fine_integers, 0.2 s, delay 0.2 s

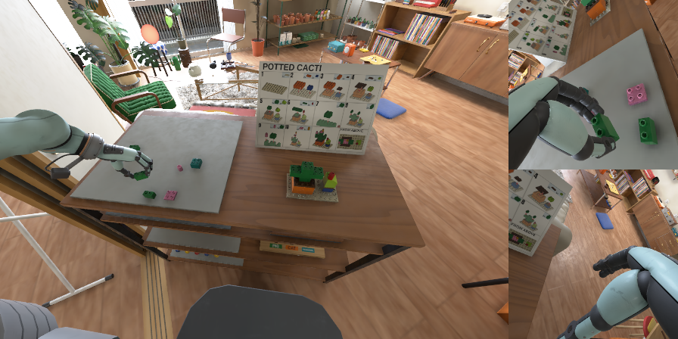R 448 -366 378, -8 3 -100, 90 -42 -8, 81, tips 13 -10 103, 18 89 104, 3 90 105. L 423 392 93, 0 0 -100, -50 87 0, 27, tips 12 -18 105, 20 -58 105, 6 -58 105. Base. Head 7 43. Camera 146 11 500, 62 9 -78, 12 -99 -2
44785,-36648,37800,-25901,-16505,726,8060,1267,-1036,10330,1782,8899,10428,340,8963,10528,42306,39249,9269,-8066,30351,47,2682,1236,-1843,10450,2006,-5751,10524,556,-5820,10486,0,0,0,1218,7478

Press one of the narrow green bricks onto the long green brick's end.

44846,-36704,37758,-25890,-16499,709,8060,1258,-1031,10331,1784,8896,10429,337,8960,10529,43684,30466,11917,-11238,29351,6,1211,1352,-3287,10151,1912,-4978,10346,525,-5162,10291,-5,5,2,1229,7476
